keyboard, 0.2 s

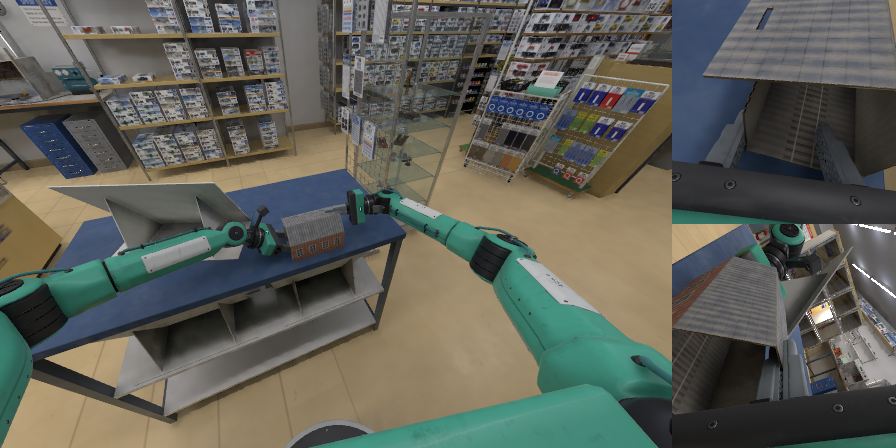R -26 468 593, -98 6 -20, -12 -95 28, 1. L -148 557 539, 71 57 41, 50 0 -87, 60. Camera 1393, 0 66 75, 100 0 0

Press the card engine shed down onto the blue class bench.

R> d1 x1 L> x1
